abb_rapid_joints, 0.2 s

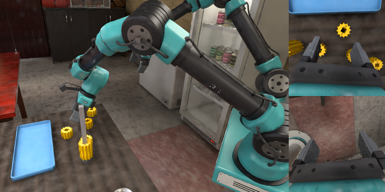R joints -10 36 95 149 -33 -28, 661 -80 255, 37 10 -92, 80 -55 26, 94. L joints 3 49 80 113 -45 83, 734 302 126, 33 40 -85, 68 -73 -8, 72. Camera 156 800 602, 40 -79 -46, -88 -48 5
T_ROB_R: MoveAbsJ [-9.7,36.2,95.0,148.7,-33.1,-27.6], vmax, fine, tool0;
T_ROB_R: g_MoveTo 94.0;
T_ROB_L: MoveAbsJ [3.3,49.0,80.4,113.1,-45.0,82.9], vmax, fine, tool0;
T_ROB_L: g_MoveTo 71.7;

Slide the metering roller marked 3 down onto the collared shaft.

T_ROB_R: MoveAbsJ [-9.7,36.2,95.0,148.8,-33.1,-27.7], vmax, fine, tool0;
T_ROB_L: MoveAbsJ [6.3,51.8,75.2,121.0,-40.0,72.6], vmax, fine, tool0;
